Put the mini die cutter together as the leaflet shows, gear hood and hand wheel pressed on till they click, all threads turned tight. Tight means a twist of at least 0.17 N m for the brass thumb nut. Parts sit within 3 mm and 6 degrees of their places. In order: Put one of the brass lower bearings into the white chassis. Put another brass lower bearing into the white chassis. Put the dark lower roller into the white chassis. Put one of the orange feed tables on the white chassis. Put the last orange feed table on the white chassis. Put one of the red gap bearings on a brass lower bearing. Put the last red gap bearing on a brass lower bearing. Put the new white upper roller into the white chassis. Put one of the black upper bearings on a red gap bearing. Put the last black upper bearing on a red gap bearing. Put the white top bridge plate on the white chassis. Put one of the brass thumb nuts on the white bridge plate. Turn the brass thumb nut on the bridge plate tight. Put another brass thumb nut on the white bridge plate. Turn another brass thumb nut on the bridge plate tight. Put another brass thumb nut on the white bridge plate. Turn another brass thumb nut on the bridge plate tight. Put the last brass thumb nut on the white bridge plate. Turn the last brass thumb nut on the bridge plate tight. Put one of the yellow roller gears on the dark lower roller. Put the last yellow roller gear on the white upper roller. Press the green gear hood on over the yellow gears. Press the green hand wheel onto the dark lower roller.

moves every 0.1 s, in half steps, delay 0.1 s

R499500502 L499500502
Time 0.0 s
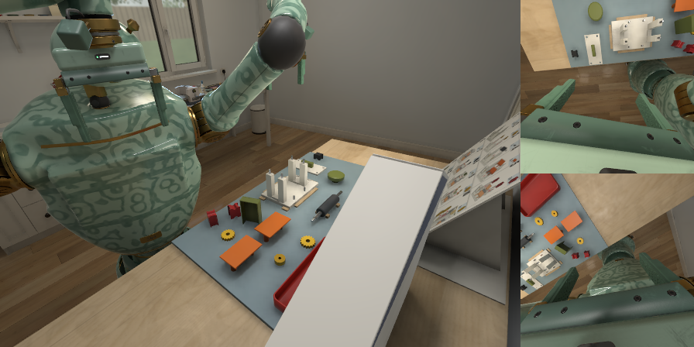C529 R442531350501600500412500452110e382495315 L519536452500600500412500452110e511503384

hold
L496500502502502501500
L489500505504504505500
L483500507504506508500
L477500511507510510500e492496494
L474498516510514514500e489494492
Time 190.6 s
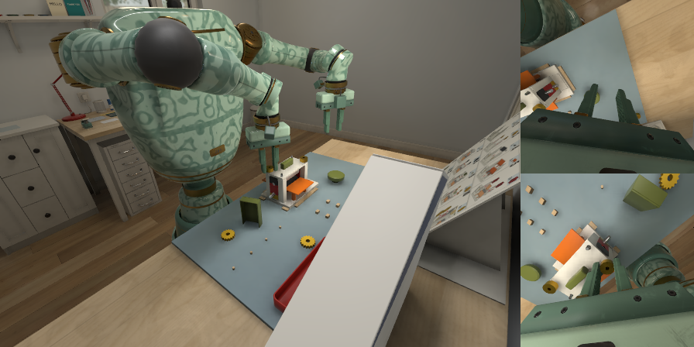C529 R502585404500600498404500473023e468503348 L558575452500600499598500521034e552524524

R496502502500500500509
hold
hold
R500498500500492500500
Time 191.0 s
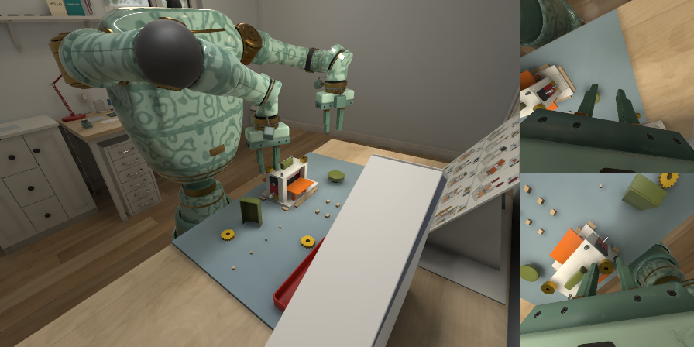C529 R502585405500600498404500473032e468504348 L557575452500600499598500521034e552524524

R500498500500454500500
R500498500502414501500
R498498499502394501500
R498500499500390500500e493532493
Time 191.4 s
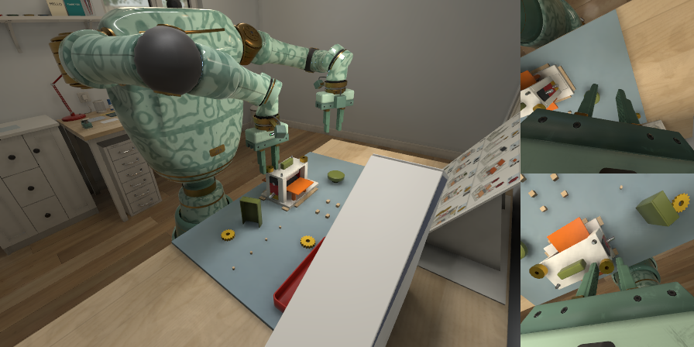C529 R502585404500600499422499437032e467506347 L558575452500600499598500521034e552524524

R499500502500388500500
R500500500500388500500
R500498500500388500500
R500500500500388500500e494530498
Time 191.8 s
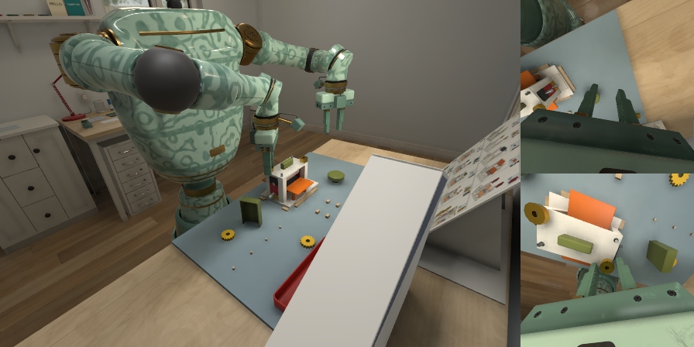C529 R502585404500600499492499400032e465511346 L558575452500600499598500521034e552524524

R500500500500388500500
R500500500500388500500
R500498500498388499500e494528501
R499498502500388500500
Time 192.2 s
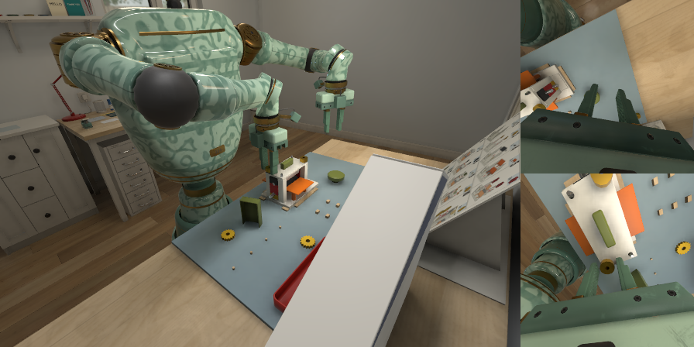C529 R502585404500600499566499425032e464517345 L558575452500600499598500521034e552524524

R499500502500390500500
R500500500500390500500
R500500500500388500500e493530503
R498500499500388500500
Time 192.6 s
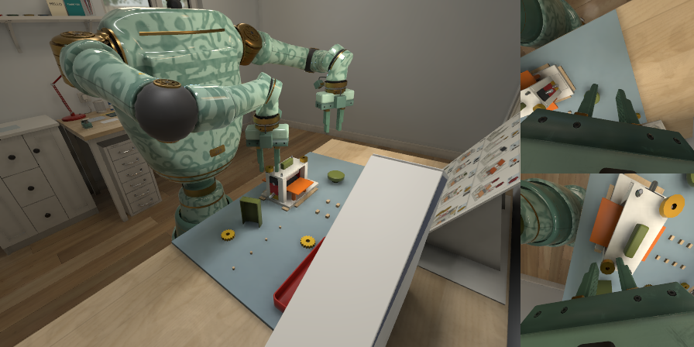C529 R502585405500600499599500486032e463523345 L558575452500600499598500521034e552524524

R498500499500388500500
R500498500498388499500
R499498502498388499500e493528507
R499500502500388500500
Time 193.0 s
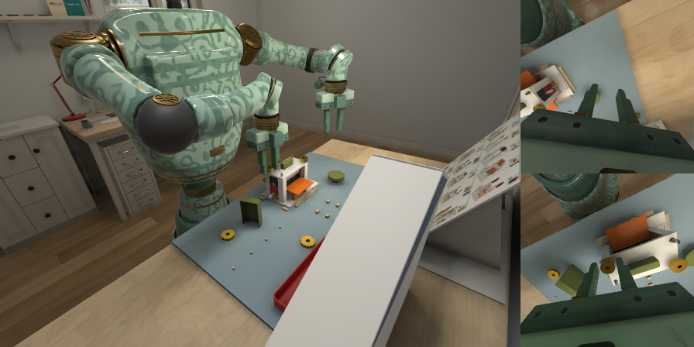C529 R502585404500600499572501569032e461528346 L558575452500600499598500521034e552525524

R500500500500390500500
R500500500500390500500e493528507
R500500500500388500500
R499500502500388500500
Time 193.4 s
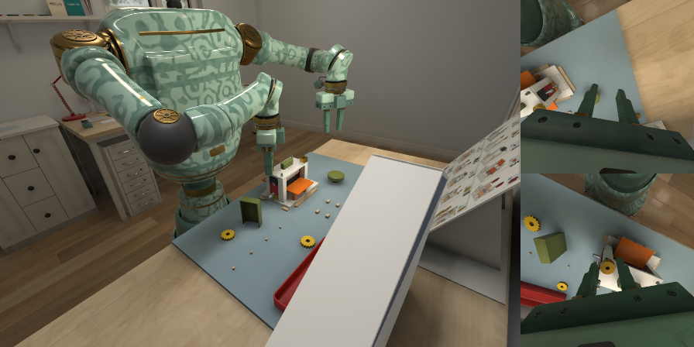C529 R502585404500600499500501600032e459534347 L558575452500600499598500521034e552524524

R500498500500388500500e492528511
R500498500500396500500
R500500500500434500500
R497500500500474500500
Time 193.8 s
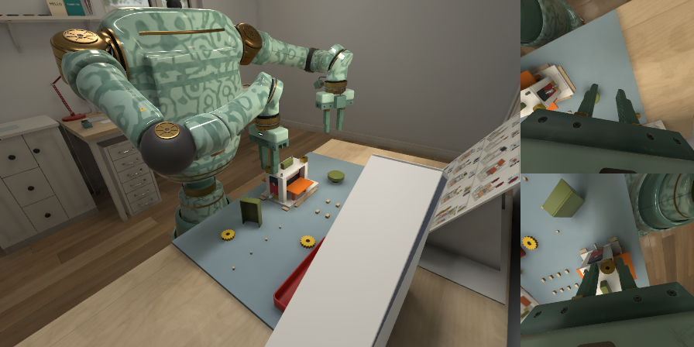C529 R502585404500600499432501573032e458540349 L558575452500600499598500521034e552524524

hold
hold
R500500500500502500468
hold
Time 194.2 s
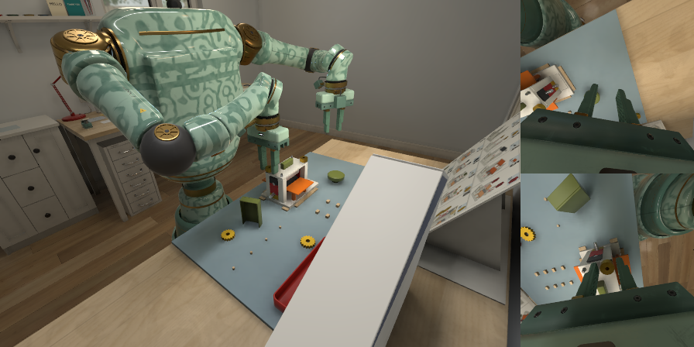C529 R502585404500600499428500569027e458540349 L558575452500600499598500521034e552524524

hold
hold
R500500500500506500500
R500500500500544500500
R500500500500586500500e507482493
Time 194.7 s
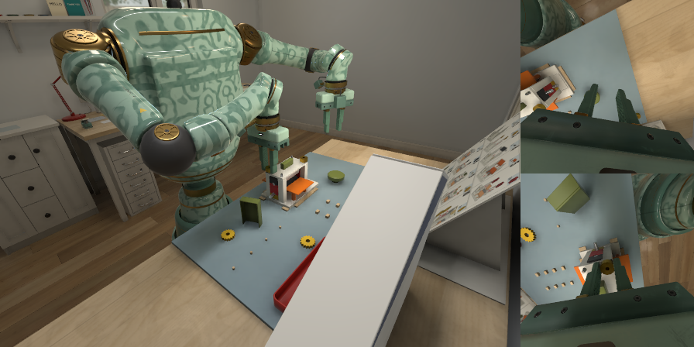C529 R502585404500600499429501571023e458540349 L557575452500600499598500521034e552524524

R500500500500608500500
R500500500500610500500
R500500500498612499500e507474493
R500500500498612499500
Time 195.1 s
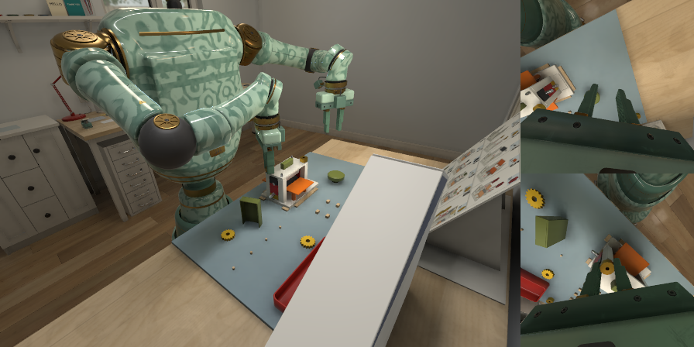C529 R502585404500600499490501600023e459535347 L557575452501600499598500521034e552525524

R500500500500612500500
R500500500500612500500
R500500500500612500500e508476496
R498500499500610500500
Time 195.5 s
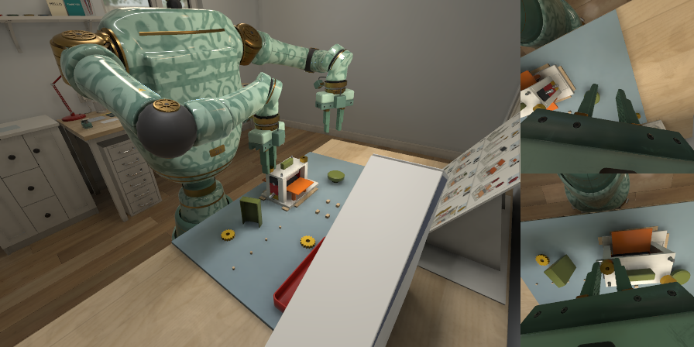C529 R502585405500600499566501575023e461529346 L557575452500600499598500521034e552525524

R498500499498610499500
R498500499498612499500e506476499
R498500499500612500500
R498500499500612500500
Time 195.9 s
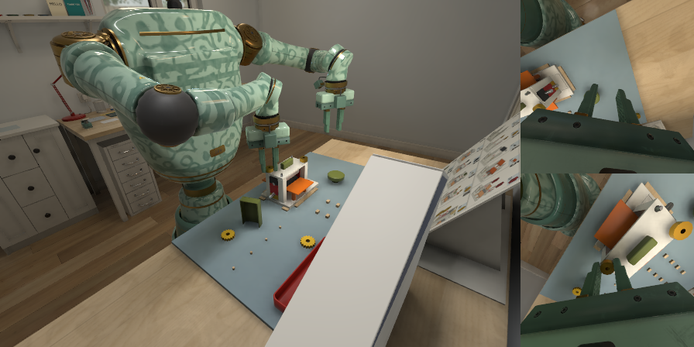C529 R502585405500600499600500505023e462524346 L558575452500600499598500521034e552524524

R498500499500612500500
R497500498500612500500
R496500499500612500500e506476499
R496500499500612500500
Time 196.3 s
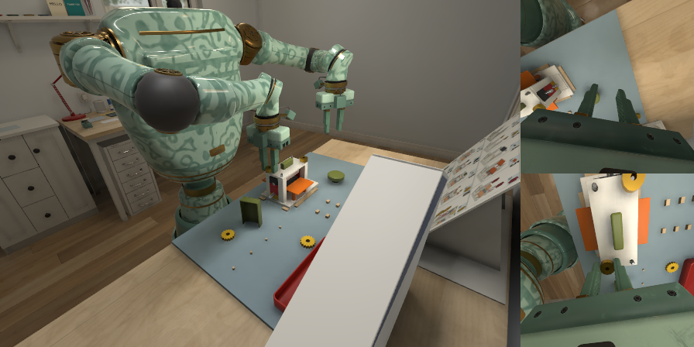C529 R502585405500600499579499439023e464518345 L558575452500600499598500521034e552524524

R496500499500612500500
R496502499500610500500e508476506
R494502501499610502500
R494502501499612502500
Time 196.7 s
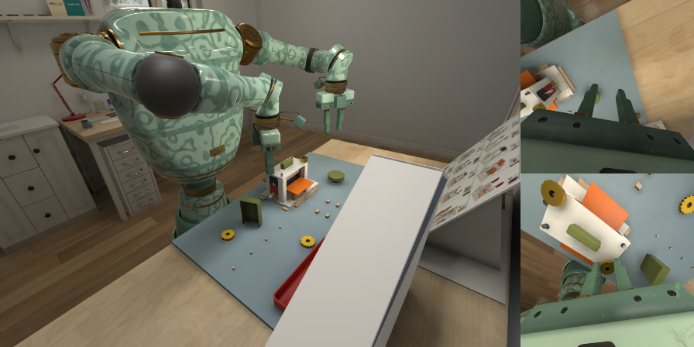C529 R503585404500600499501499400023e465513346 L558575452500600499598500521034e552524524

R494502501500612500500e509476509
R494502501500612500500
R494502501499612502500
R494502501499604502500e505476506
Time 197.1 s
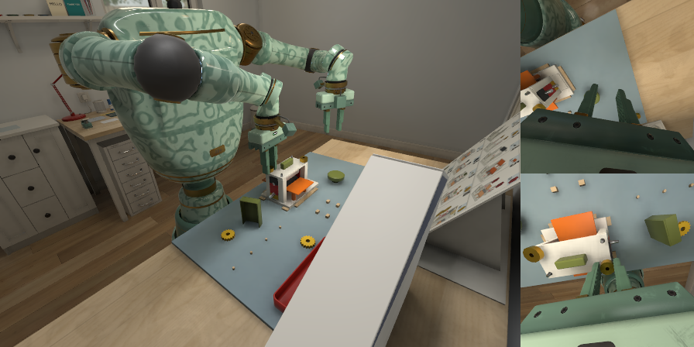C529 R503585404500600499436499423023e467507347 L558575452500600499598500521034e552525524

R496502502500566500500
R496502502499526502500
hold
hold
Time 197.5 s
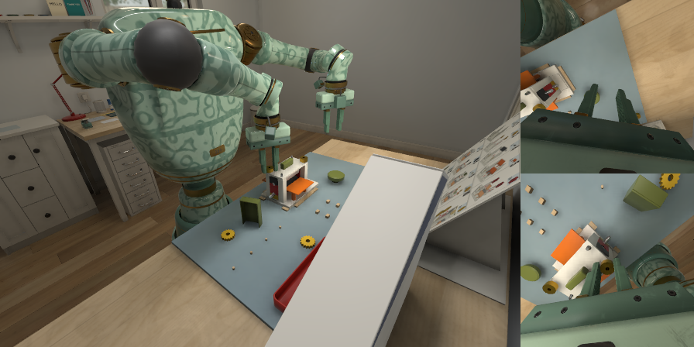C529 R502585404500600499404500473023e467504348 L558575451500600499598500521034e552524524

R496502502500498500510
R496502502500498500509
hold
hold
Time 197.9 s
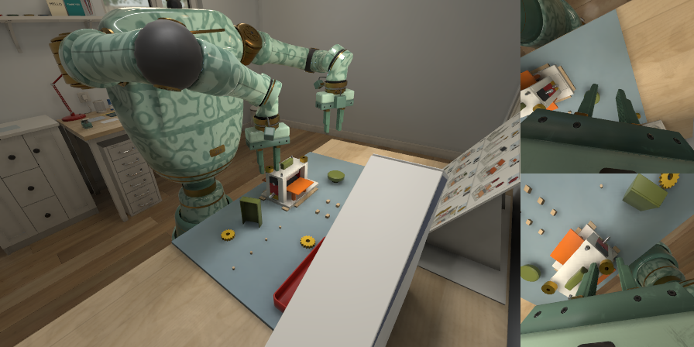C529 R502585404500600499404500473033e467504348 L558575452500600499598500521034e552525524

R499498502500492500500
R499498502500456500500
R498498499500414500500
R498500499500392500500
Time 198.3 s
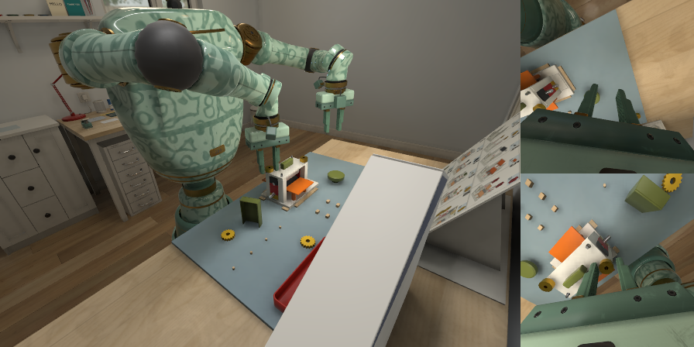C529 R502585405500600498408499461032e467504348 L558575452500600499598500521034e552524524

R500500500499388502500e495532494
R502500501499388502500
R500500500500390500500
R498498499500390500500
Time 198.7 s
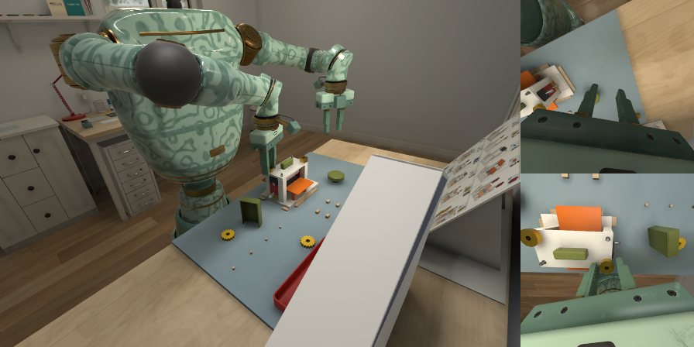C529 R502585404500600498463498407032e466510346 L558575452500600499598500521034e552525524

R498498499500388500500
R499500502499388502500e493532500
R500500503499388502500
R500500500500388500500
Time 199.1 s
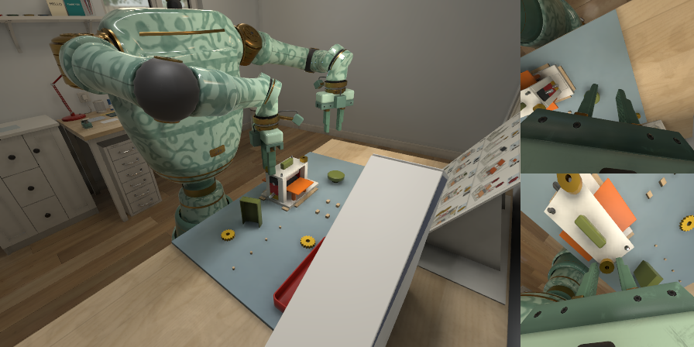C529 R502585404500600498541498409032e465516346 L558575452500600499598500521034e552524524

R500500500500388500500
R498500499500390500500
R500498500500390500500e493530500
R500498500500388500500
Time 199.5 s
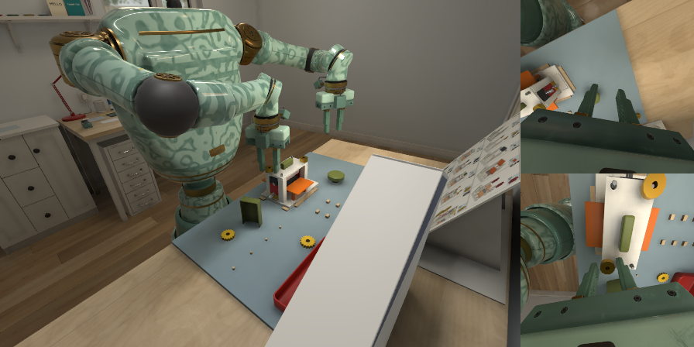C529 R502585404500600498594499466032e463521345 L557575451500600499598500521034e552524524

R499500502500388500500
R500500500500388500500
R499500502499388502500e491530506
R500498500500388500500
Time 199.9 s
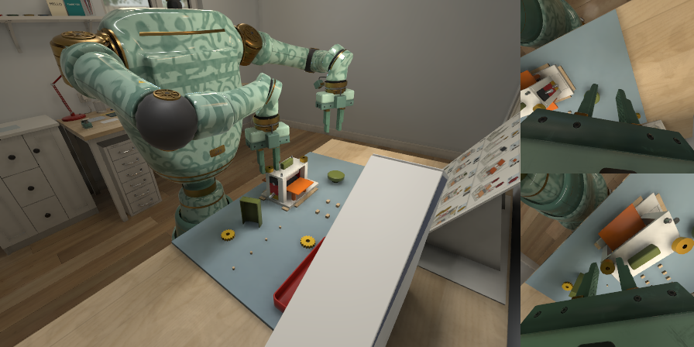C529 R502585404500600499590500545032e462527346 L558575452501600499598500521034e552525524

R499500502500388500500
R498500499500388500500
R500498500500388500500e493528507
R500500500500390500500
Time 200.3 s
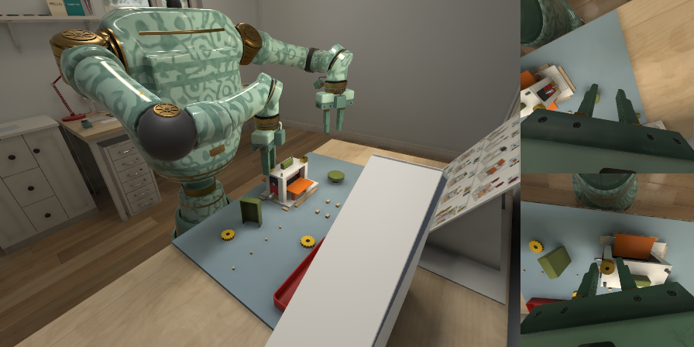C529 R502585404500600499530501596032e460532347 L557575452500600499598500521034e552524524

R499500502500390500500
R500500500500388500500
R500498500500396500500e491528509
R499500502500434500500
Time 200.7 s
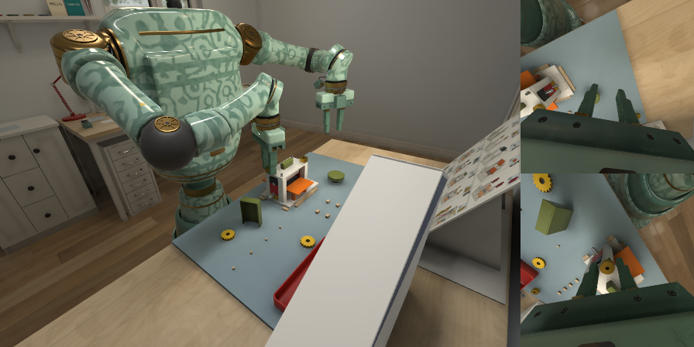C529 R502585404499600499452501588032e459538348 L558575452500600499598500521034e552524524

R499500502500474500500
hold
hold
R498498499500500500468
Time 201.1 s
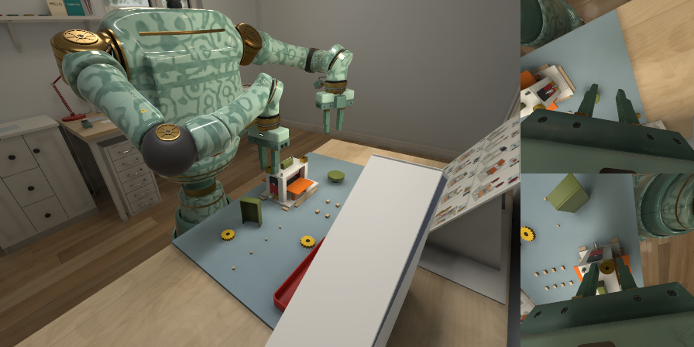C529 R502585405499600499428501569032e458540350 L558575452500600499598500521034e552524524

hold
hold
hold
R500498500500508500500
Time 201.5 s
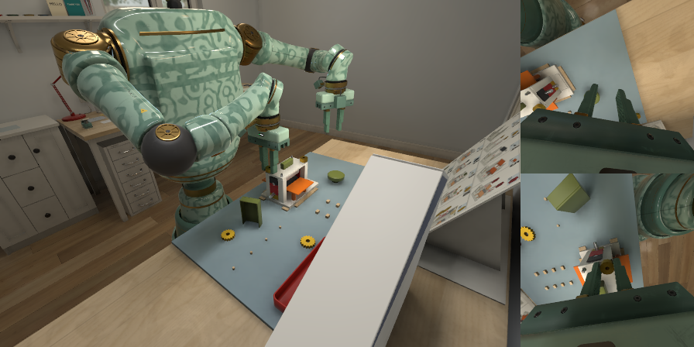C529 R502585404499600499428500569023e458540350 L558575452500600499598500521034e552525524

R500498500500546500500
R500500500500588497500
R500500500498608499500e505476489
R500500500500612500500
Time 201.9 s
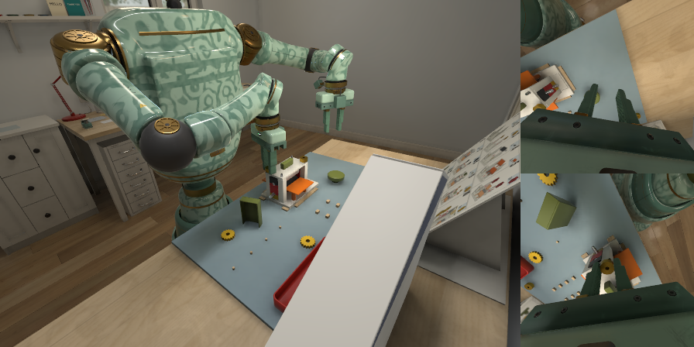C529 R502585404500600499462501593023e459538348 L557575452501600499598500521034e552524524

R498500499500612500500
R498500499500612500500e507474493
R498500499500614500500
R498500499498614499500
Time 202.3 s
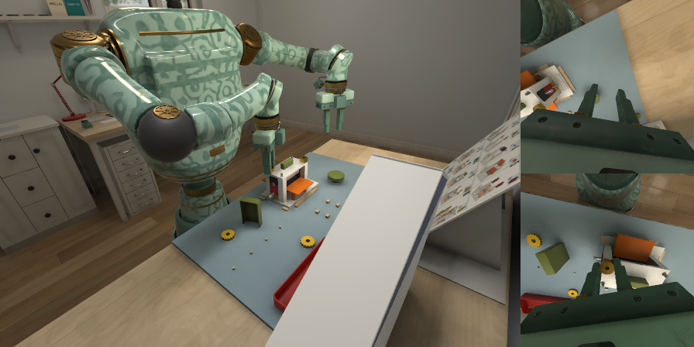C529 R502585404500600499541501591023e460532347 L558575452500600499598500521034e552525524

R498500499498612499500e508476496
R498500499500612500500
R497500500500612500500
R497500500500614500500
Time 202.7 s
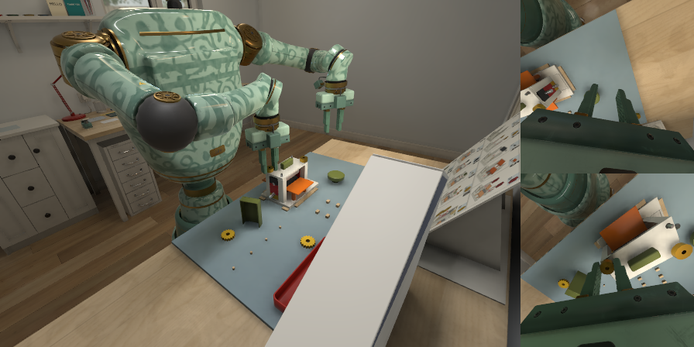C529 R502585404500600499594500533023e462527346 L558575452500600499598500521034e552525524

R497500500500614500500e506476499
R497500500500612500500
R497500500500612500500
R497500500500612500500
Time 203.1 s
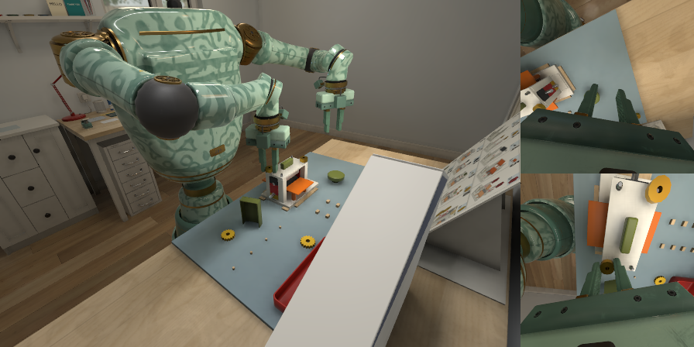C529 R502585404500600499589499454023e463521345 L558575452500600499598500521034e552524524

R497500500498614499500e507476500
R497500500498614499500
R497500500500612500500
R497500500500608500500
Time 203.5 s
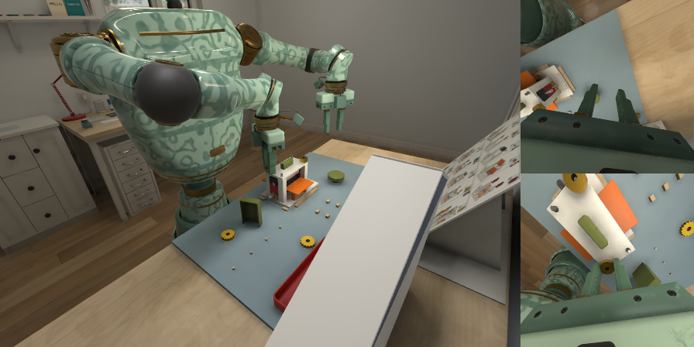C529 R502585404500600498527499404023e465516346 L558575452500600499598500521034e552525524

R497500500500594500500
R497500500500576500500e503486502
R497500500500566500500
R497500500500566500500
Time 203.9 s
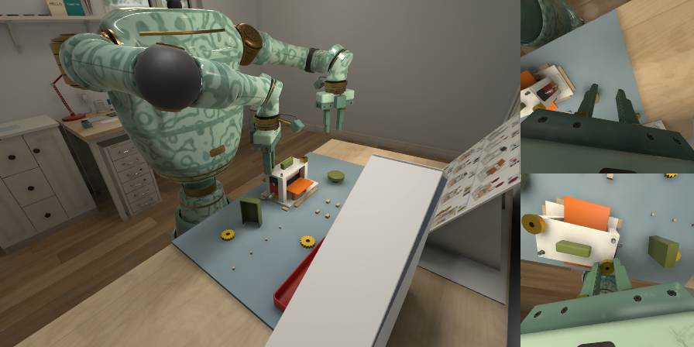C529 R502585404500600499465499406023e466511346 L558575452500600499598500521034e552525524

R497500500500566500500
R497502500498562499500
R498500499498542499500
hold
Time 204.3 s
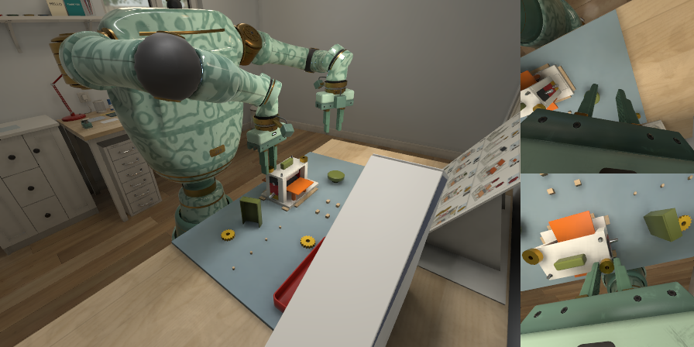C529 R502585405500600499429499430024e467507347 L558575452500600499598500521034e552525524

hold
hold
R500500497499500502510 L514506490500480500500
R500496497 L532514479500458500500
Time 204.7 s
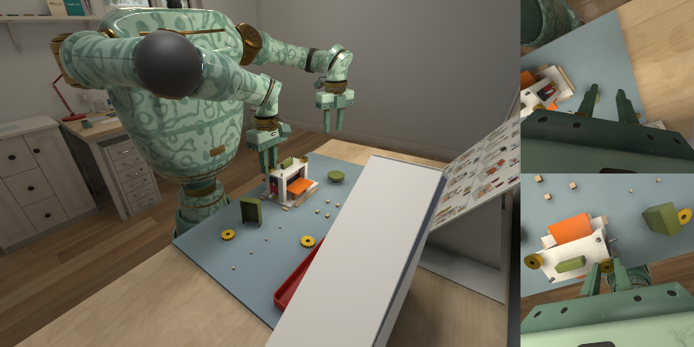C529 R502585405500600499427499432024e467507347 L558575452500600499597500523034e552525524

R498478496 L549522469500438500500
R493456490 L560528464500426500500
R474456467e468472465 L567530462500420497500
R456470441 L568530460500418497503
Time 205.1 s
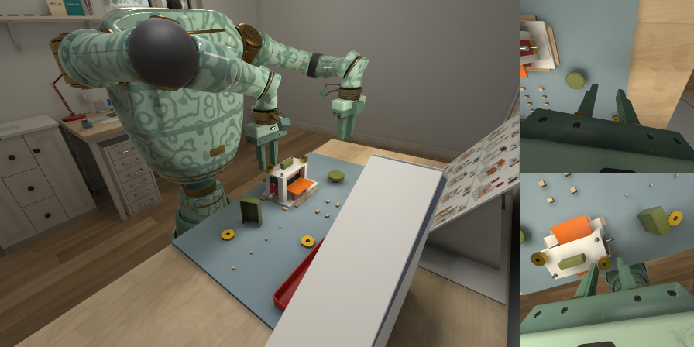C529 R501579403500600498427499432034e466503346 L569580445500600500577500564034e555529517

R443486422 L567530457500416497500
R439494414 L566530459498416499500
R437496413500500500500 L566530459500416497500
R437498413 L568530460500416497500
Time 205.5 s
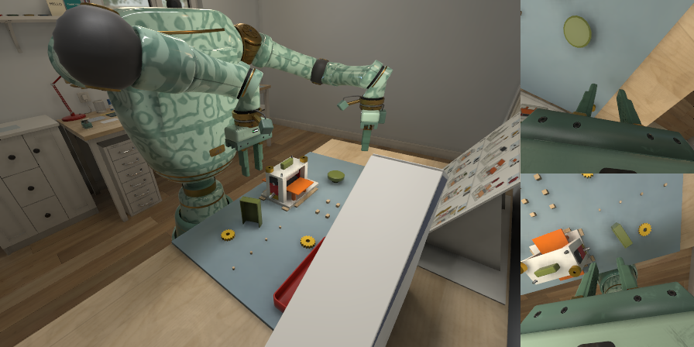C529 R489577387500600499426499432034e452500333 L583587436500600500527500596037e557533505

R435500412e392506445 L566530459500416497500
R437498413 L568528460500416497500
R437498413 L568528460500418497500
R437498413 L564530462500422497500
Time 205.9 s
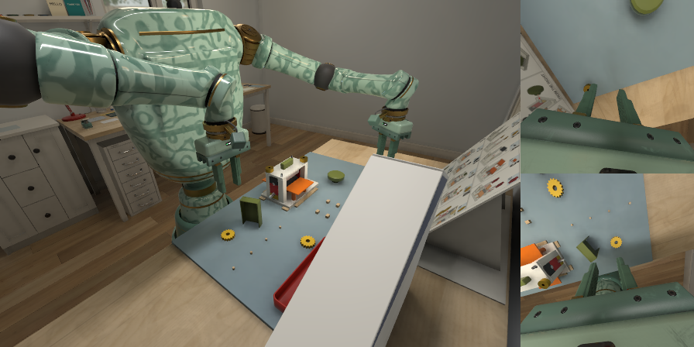C529 R476576369500600499426500432034e430500322 L597593428499600501467499595037e559536491

R435498412 L547534469500440497500
R435498412500500500500 L528536481500462497500
R437498413 L515524493498482496500
R439498414 L506508499
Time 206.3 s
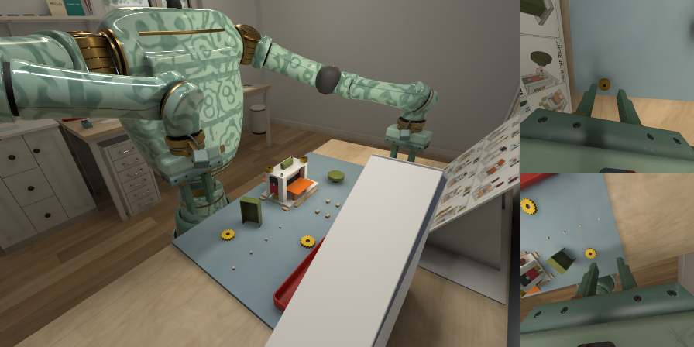C529 R463576351501600500426500432034e405501318 L606601422499600501435498576037e558537475

R440498415
R442498419
R452498433
R465498453 L500500500
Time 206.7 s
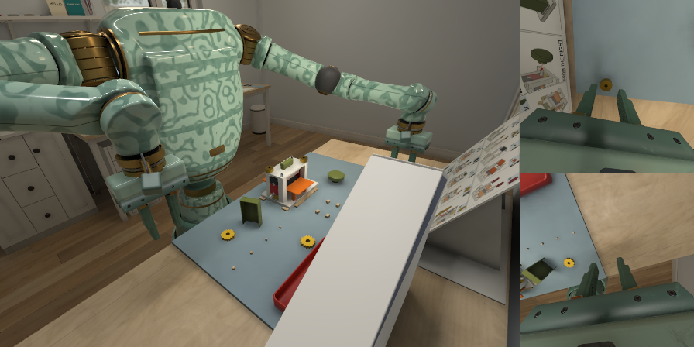C529 R450575334501600500426500432034e383503321 L606601422500600501434500575037e557537475

R482498477
R493500493
hold
R500500500
hold
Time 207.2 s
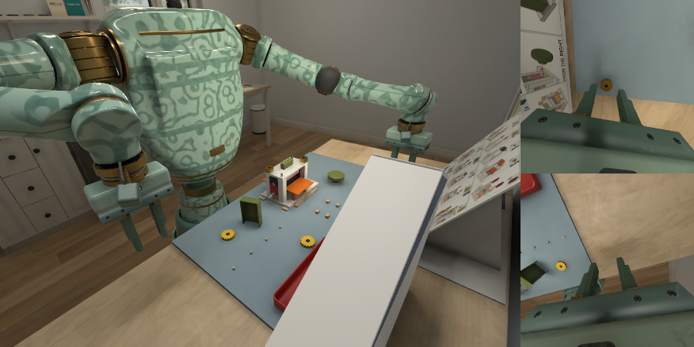C529 R447575329500600499426500432034e377504323 L606601422501600500434500575037e557537475

hold
L500516500500498500500
L503532500499496502500
L502538501
R500498500502500501500 L500530500
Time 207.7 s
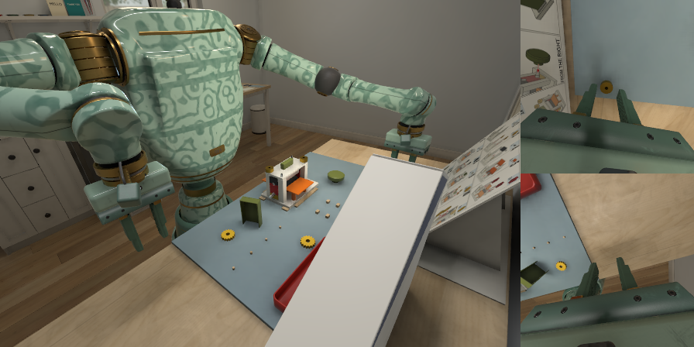C529 R447575330500600499426500432034e377504323 L606603422500600500434500575037e557538473

L498518499
hold
hold
L500498503500500500463
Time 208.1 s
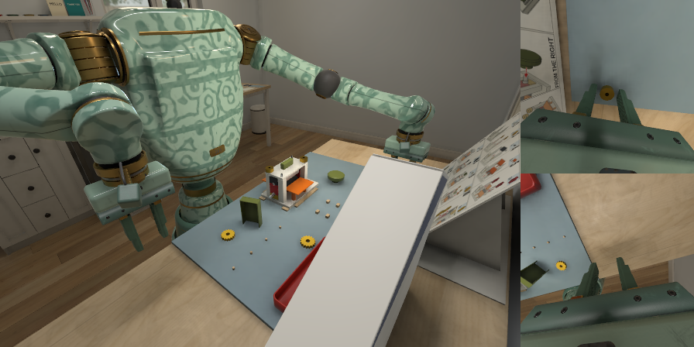C529 R447575329500600500426500432034e377504323 L606609422500600500433500574037e556539472

hold
L500498500
hold
hold
hold
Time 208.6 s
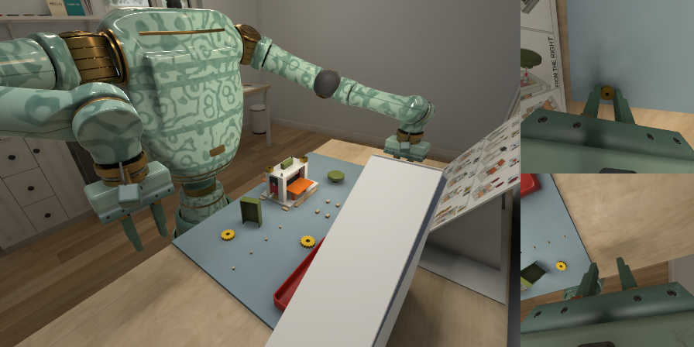C529 R447575329500600500426500432034e377504323 L606609422500600500433500574023e556539471

L497474500500498500500
L489450502500492500500
L463442503500472500500
L432448503500452500500
